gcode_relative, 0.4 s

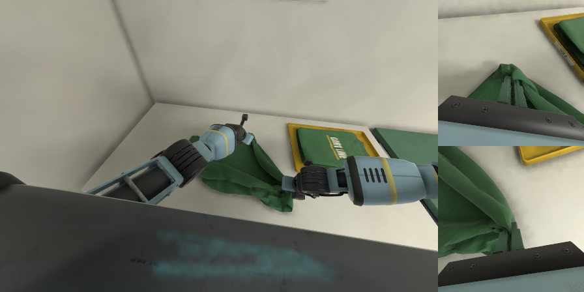R 396 -237 59, 31 -4 -95, -9 -100 1, 4. L 675 -63 64, 59 -41 -69, -57 -82 0, 4. Base. Head 9 49. Camera 90 12 639, 65 10 -75, 15 -99 0

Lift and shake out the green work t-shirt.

T1 G91 G1 X0.0 Y0.0 Z0.0 A0.0 B0.0 C0.1 S41.2
T2 G91 G1 X0.0 Y0.0 Z0.0 A0.0 B0.0 C0.0 S41.6
